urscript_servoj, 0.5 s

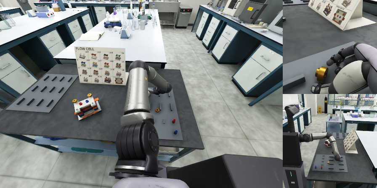R joints 147 75 -97 88 -84 93 82, 85 -544 27, 56 45 -70, 63 -78 0, 27, tips 13 12 104, 13 67 105, 5 36 63, -9 34 55. Torso joints 715. Base. Head -86 49. Camera 55 -81 605, 5 -66 -75, -100 -7 0
servoj([2.5694, 1.3014, -1.6852, 1.5314, -1.4705, 1.6312, 1.4307])
rq_move(171)
set_thumb([0.013, 0.012, 0.104])
set_index([0.013, 0.067, 0.105])
set_middle([0.005, 0.036, 0.063])
set_ring([-0.009, 0.034, 0.055])
set_torso([0.715])
set_base([0.000, 0.000, 0.0000])
set_head([-1.4987, 0.8517])

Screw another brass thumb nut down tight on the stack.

servoj([2.5701, 1.3119, -1.6789, 1.5200, -1.4705, 1.6251, 1.4317])
rq_move(194)
set_thumb([0.013, 0.017, 0.104])
set_index([0.013, 0.062, 0.105])
set_head([-1.4975, 0.8514])
